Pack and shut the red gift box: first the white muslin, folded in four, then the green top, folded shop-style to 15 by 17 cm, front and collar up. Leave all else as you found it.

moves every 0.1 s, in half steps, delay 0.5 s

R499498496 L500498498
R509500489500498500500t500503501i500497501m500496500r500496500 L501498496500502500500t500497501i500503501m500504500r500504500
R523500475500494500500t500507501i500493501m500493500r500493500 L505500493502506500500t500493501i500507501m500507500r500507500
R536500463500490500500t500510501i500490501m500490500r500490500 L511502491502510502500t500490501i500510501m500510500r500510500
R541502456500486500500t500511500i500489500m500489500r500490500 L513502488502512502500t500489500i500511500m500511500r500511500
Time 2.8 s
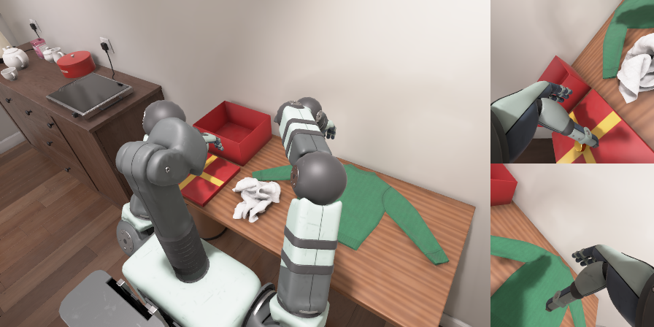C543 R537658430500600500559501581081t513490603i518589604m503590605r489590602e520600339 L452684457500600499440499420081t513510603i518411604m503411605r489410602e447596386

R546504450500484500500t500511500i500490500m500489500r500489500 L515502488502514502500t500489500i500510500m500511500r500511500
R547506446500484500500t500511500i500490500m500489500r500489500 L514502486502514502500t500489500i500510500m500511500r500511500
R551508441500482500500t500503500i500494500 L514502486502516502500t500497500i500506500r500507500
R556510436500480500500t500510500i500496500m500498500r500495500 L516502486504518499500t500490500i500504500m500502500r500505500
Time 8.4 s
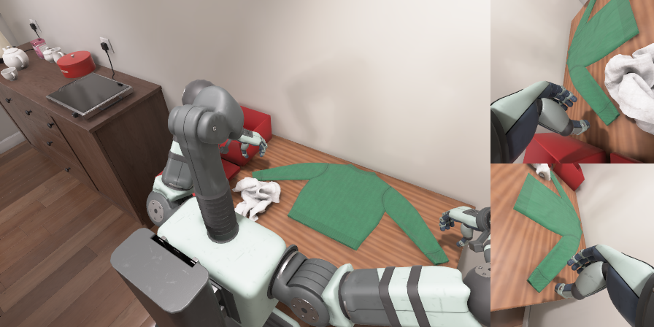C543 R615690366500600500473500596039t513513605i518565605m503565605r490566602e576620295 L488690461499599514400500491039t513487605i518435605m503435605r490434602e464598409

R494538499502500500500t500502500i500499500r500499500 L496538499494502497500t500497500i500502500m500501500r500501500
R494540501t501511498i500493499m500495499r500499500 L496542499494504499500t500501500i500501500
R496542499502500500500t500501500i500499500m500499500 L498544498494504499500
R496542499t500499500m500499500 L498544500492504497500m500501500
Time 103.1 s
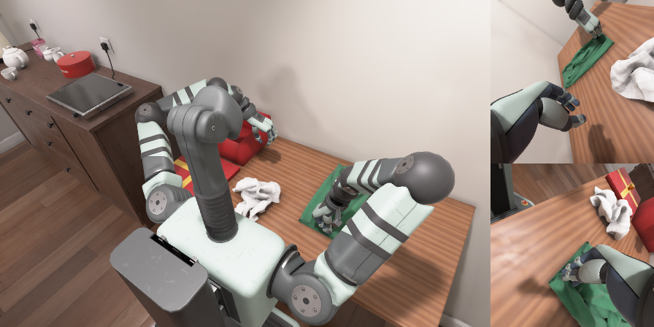C543 R541712391527594480424534556000t512535606i518540605m504543607r490539602e566608342 L499682468504600508407500537018t513476605i518446606m503445606r489446602e413633449

R507504493
R505502495
hold
hold
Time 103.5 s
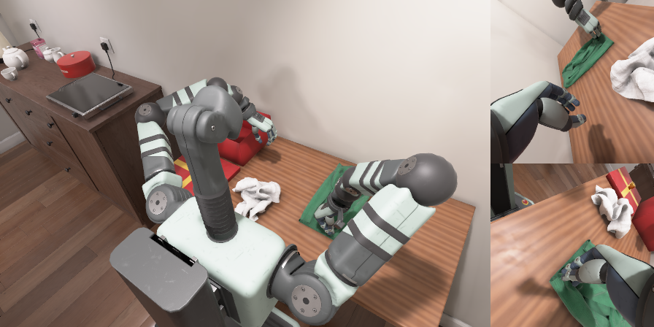C543 R543713390527594479425534556000t512535606i518540605m504543607r490539602e567608341 L499682468504600508407500537018t513476605i518446606m503445606r489446602e413633449

hold
R498498498t504531485i497483491m500490494r500501500
R496498501t502513495i499495497m500498497r499506500
R496498501t501496499i500509501m501508499r500512500e506506501
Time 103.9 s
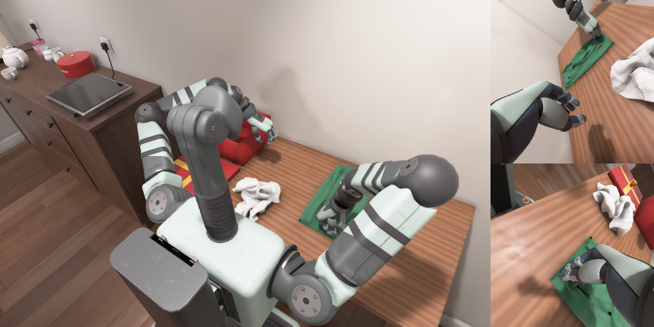C543 R545713390528594479425535556000t512535606i518540605m504543607r490539602e567609340 L499682468504600508407500537018t513476605i518446606m503445606r489446602e413633449

R494498501t501490499i500513500m501511500r499513501e506506501
R496498501t502487499i499514500m501512500r501508500e500502502
R496498501t501489499m501507500r500507500e499500504
Rt500495500i499503500m501503500e500500502
Rt500499500r500503500
hold
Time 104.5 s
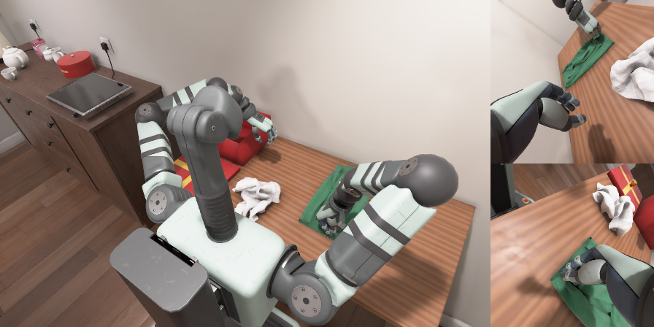C543 R544713390528594479425535557000t511535605i518543605m502544606r489544602e567609341 L499682468504600508407500537018t513476605i518446606m503445606r489446602e413633449

Rt500501500
R500498498502500502500
R498486498502498504500
R498474498505498505500
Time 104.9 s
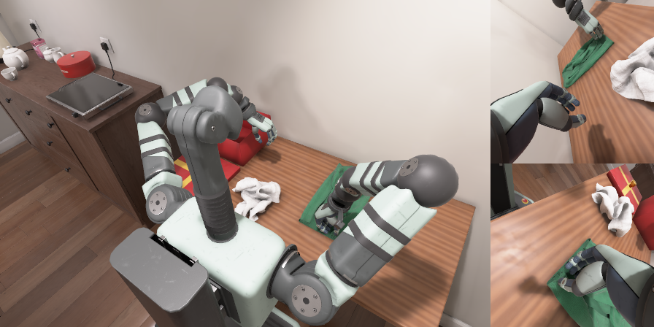C543 R543713391528594479425535557020t513523604i518556605m504555605r489554602e567609341 L499682468504600508407500537018t513476605i518446606m503445606r489446602e413633449

R496462501507502509500
R496454502509504511500
R497450506509512511500
R497448510511520511500
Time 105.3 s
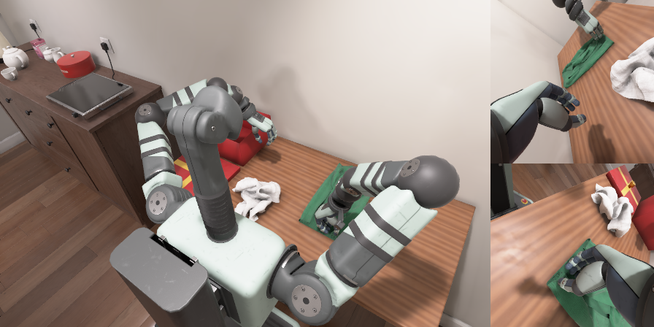C543 R543712391527594480425533557019t513524604i517555605m504555606r490555602e568609340 L499682468504600508407500537018t513476605i518446606m503445606r489446602e413633449

R498448516512522513500
R501448520512522513500
R503452522511522511500
R505458522511520509500
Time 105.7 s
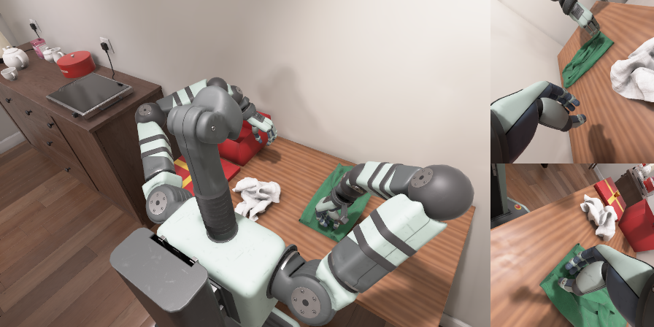C543 R542704392520597485424525560018t513524604i517555605m504555606r490555602e569608333 L499682468504600508407500537018t513476605i518446606m503445606r489446602e413633449

R505464522509516509500
R502472518507512507500
R501484510
hold
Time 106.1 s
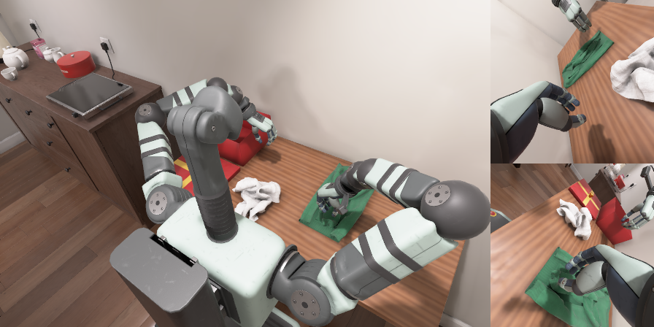C543 R542693396509599491433513574018t513524604i517555605m504555606r490555602e570607323 L499682468504600508407500537018t513476605i518446606m503445606r489446602e413633449

R500500498500502500500
hold
hold
hold
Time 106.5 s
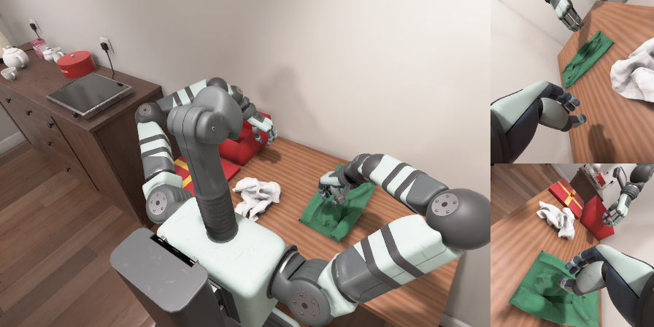C543 R543686400503600496442505581018t513524604i517555605m504555606r490555602e570608319 L499682468504600508407500537018t513476605i518446606m503445606r489446602e413633449

hold
L485500492498500500500
L470502486498498502500
L459504481498496502500
L453508480496494501500
L451514476496494501500
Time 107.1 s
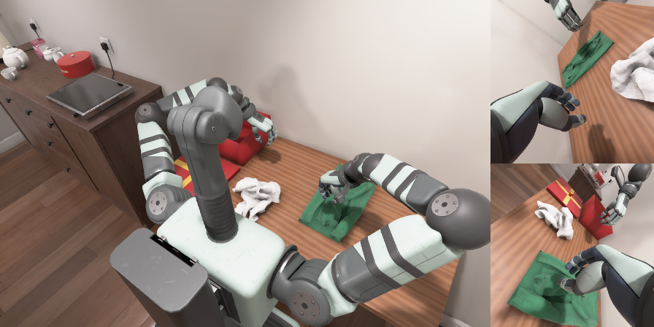C543 R543686401502600496442505582018t513524604i517555605m504555606r490555602e570607319 L499682468504600508407500537018t513476605i518446606m503445606r489446602e413633449

L448516472496494502500
L450520470496494502500
L452524468496494502500
L453528466496494502500
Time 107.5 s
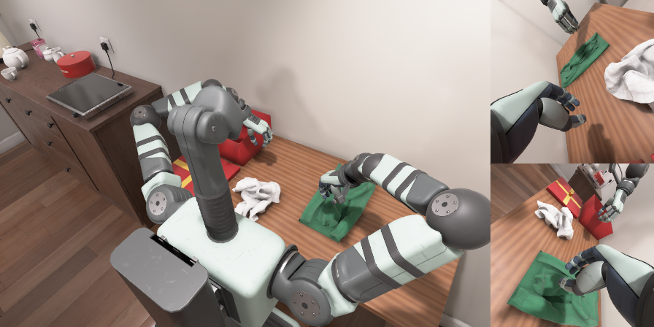C543 R543686401502600496442505582018t513524604i517555605m504555606r490555602e570607319 L493682466503600507407500536018t513476605i518446606m503445606r489446602e408634448

L457532463496496501500
L463536464496496501500
L466540468
L470540472498498502500
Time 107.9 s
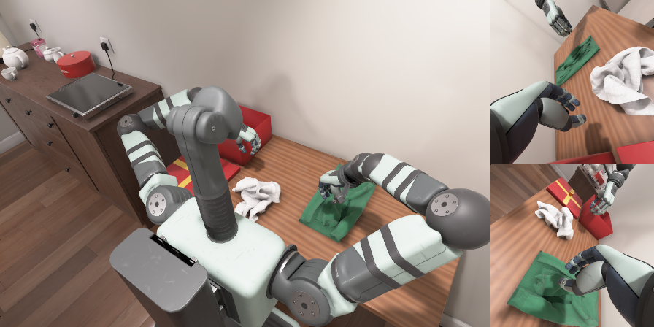C543 R543686401502600496442505582018t513524604i517555605m504555606r490555602e570607319 L482686460501600504405500531018t513476605i518446606m503445606r489446602e397640445

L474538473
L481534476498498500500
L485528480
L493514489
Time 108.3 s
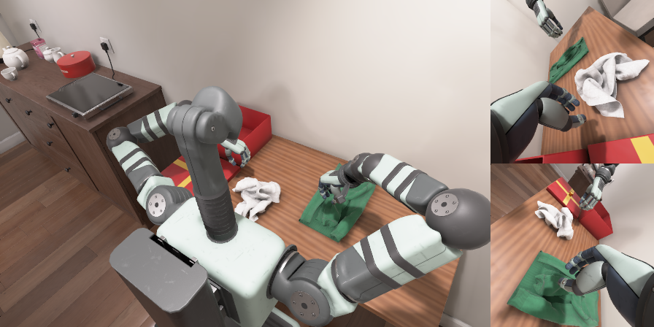C543 R543686401503600496442505582018t513524604i517555605m504555606r490555602e570608319 L473693452501600501404500527018t513476605i518446606m503445606r489446602e387647440

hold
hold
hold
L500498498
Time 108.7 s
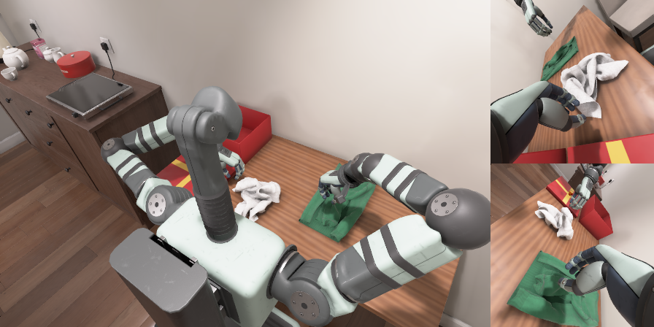C543 R543686401503600496442505582018t513524604i517555605m504555606r490555602e570608319 L467702447500600500403500526018t513476605i518446606m503445606r489446602e382654436

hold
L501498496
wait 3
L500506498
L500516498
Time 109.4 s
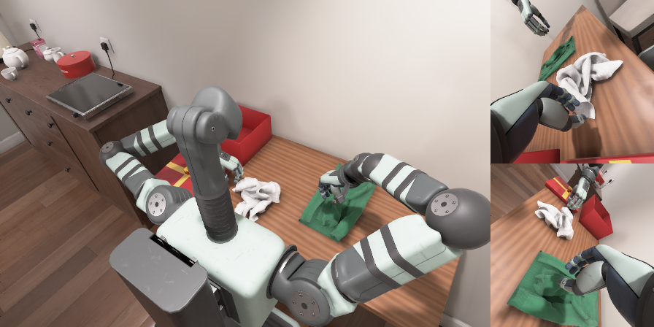C543 R543686401503600496442505582018t513524604i517555605m504555606r490555602e570608319 L466704446500600500403500526018t513476605i518446606m503445606r489446602e381655435

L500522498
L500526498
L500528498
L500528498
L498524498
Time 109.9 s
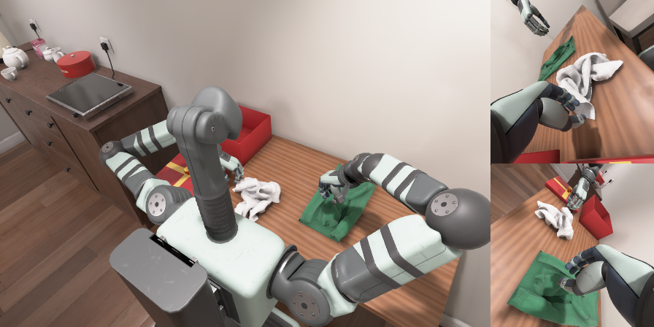C543 R543686401503600496442505582018t513524604i517555605m504555606r490555602e570607319 L466705446500600500403500526018t513476605i518446606m503445606r489446602e381655435

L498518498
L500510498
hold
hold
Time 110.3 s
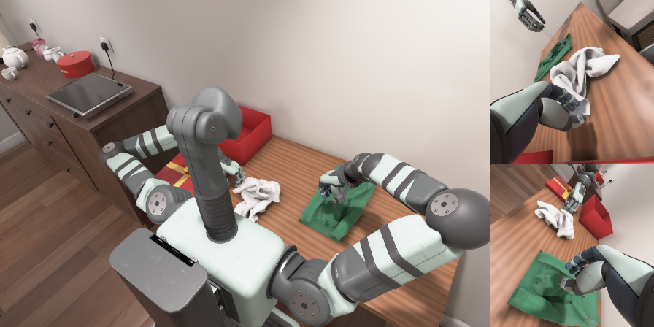C543 R543686401503600496442505582018t513524604i517555605m504555606r490555602e570607319 L467710446500600500403500526018t513476605i518446606m503445606r489446602e380657435

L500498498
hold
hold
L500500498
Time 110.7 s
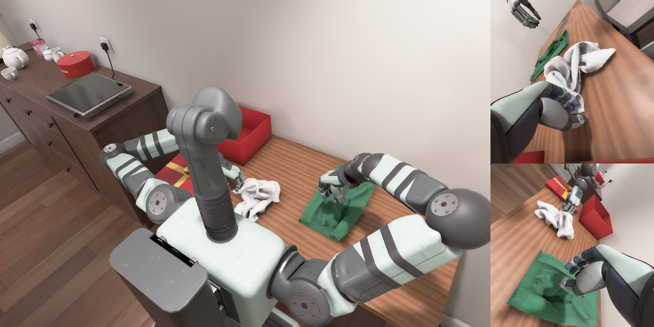C543 R543686401503600496442505582018t513524604i517555605m504555606r490555602e570608319 L466715446500600500403500526018t513476605i518446606m503445606r489446602e380658435

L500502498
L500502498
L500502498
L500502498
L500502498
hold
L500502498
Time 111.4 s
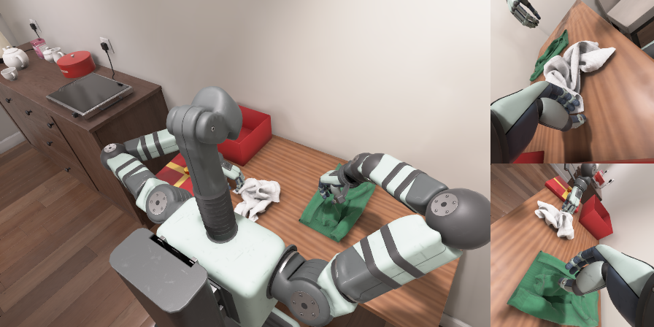C543 R543686401503600496442505582018t513524604i517555605m504555606r490555602e570608319 L466715446500600500403500526018t513476605i518446606m503445606r489446602e380658435

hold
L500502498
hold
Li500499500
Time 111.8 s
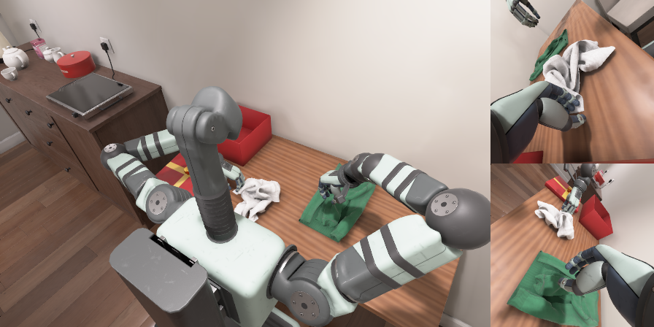C543 R543686401503600496442505582018t513524604i517555605m504555606r490555602e570607319 L466716446500600500403500526018t513476605i518446606m503445606r489446602e380658435

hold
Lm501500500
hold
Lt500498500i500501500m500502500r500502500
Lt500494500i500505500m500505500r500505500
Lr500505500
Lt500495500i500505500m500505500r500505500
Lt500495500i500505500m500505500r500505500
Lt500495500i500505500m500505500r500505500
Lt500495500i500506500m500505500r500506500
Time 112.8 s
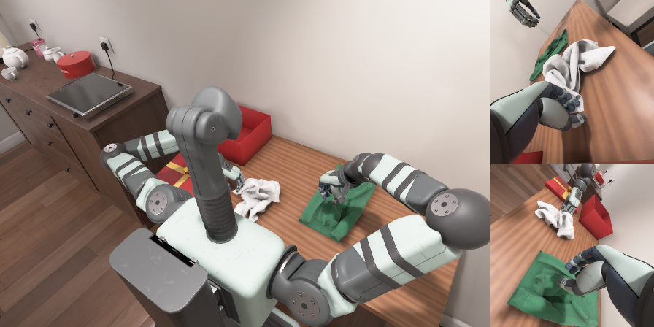C543 R543686401503600496442505582018t513524604i517555605m504555606r490555602e570608319 L466716446500600500403500526016t513475605i518447605m504447605r489446602e380658435

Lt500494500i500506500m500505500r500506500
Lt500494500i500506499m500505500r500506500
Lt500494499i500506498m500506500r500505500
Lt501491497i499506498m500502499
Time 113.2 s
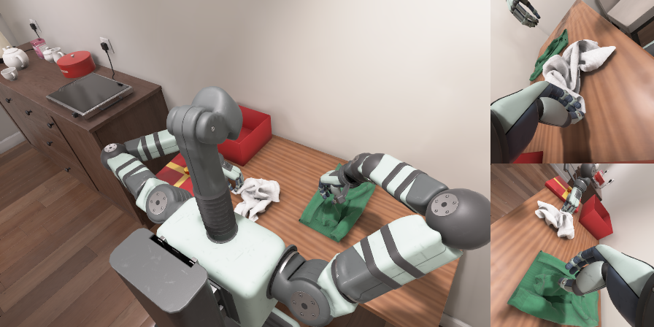C543 R543686401503600496442505582018t513524604i517555605m504555606r490555602e570608319 L467716446500600500403500526003t513468605i518453606m504453605r489453602e380658435

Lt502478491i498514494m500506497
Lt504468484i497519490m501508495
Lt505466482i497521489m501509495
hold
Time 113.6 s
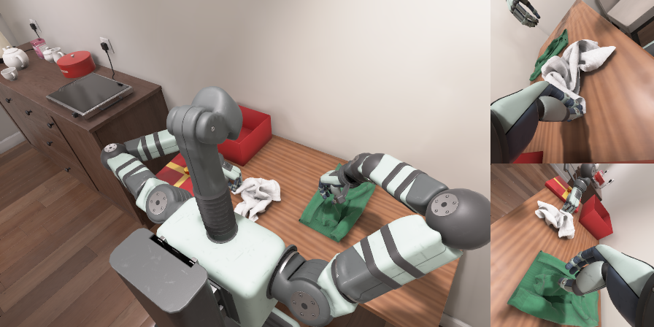C543 R543686401503600496442505582018t513524604i517555605m504555606r490555602e570608319 L467716446500600500403500526000t512465606i518457606m504459606r489460603e380658435

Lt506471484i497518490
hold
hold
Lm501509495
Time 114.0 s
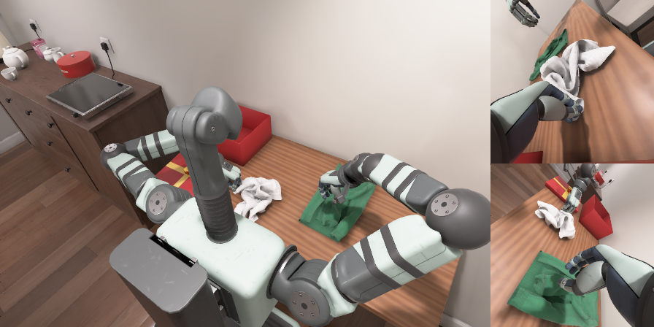C543 R543686401503600496442505582018t513524604i517555605m504555606r490555602e570608319 L466716446500600500403500526000t510459604i517460605m502460605r489462603e380658435

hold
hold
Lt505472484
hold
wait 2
